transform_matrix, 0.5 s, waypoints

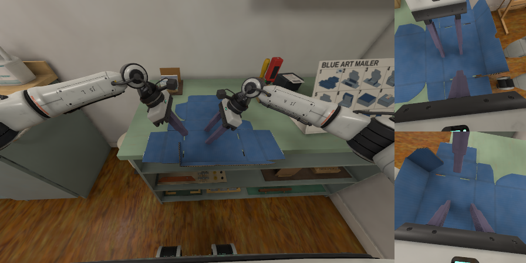R 530 -61 19, 0 51 -86, 100 0 0, 62. L 507 40 65, -1 -47 -88, -100 1 0, 0. Base. Head -2 47. Camera 149 -2 452, 68 -2 -73, -3 -100 0
right matrix: -0.003 1.000 0.003 0.530 0.861 0.001 0.509 -0.061 0.509 0.004 -0.861 0.019; gripper: 0.062
left matrix: -0.009 -1.000 -0.008 0.507 -0.884 0.012 -0.467 0.040 0.467 0.002 -0.884 0.065; gripper: 0.000
base: 0.000 0.000 0.000
head: -0.029 0.821

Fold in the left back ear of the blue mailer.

right matrix: -0.003 1.000 -0.003 0.527 0.865 0.004 0.502 -0.061 0.502 -0.001 -0.865 0.018
left matrix: -0.009 -1.000 -0.007 0.514 -0.885 0.011 -0.465 0.048 0.465 0.002 -0.885 0.066
head: -0.028 0.821
